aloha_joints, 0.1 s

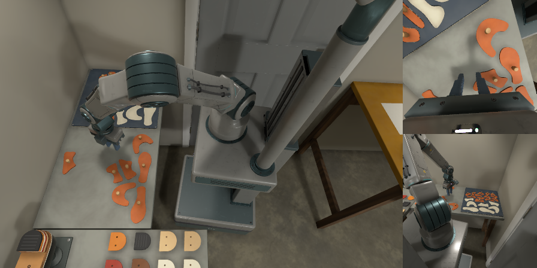R joints -50 46 -45 117 52 39 78, 490 114 868, 0 -1 -100, -96 29 0, 28. Torso joints 552. Base. Camera 159 539 1687, -1 -55 -84, -99 -11 8
[-0.878, 0.801, -0.779, 2.046, 0.910, 0.685, 1.357, 0.25, 0.552, 0.000, 0.000, 0.000]

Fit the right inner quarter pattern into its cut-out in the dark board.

[-1.007, 0.835, -0.810, 2.019, 0.940, 0.719, 1.543, 0.25, 0.552, 0.000, 0.000, 0.000]
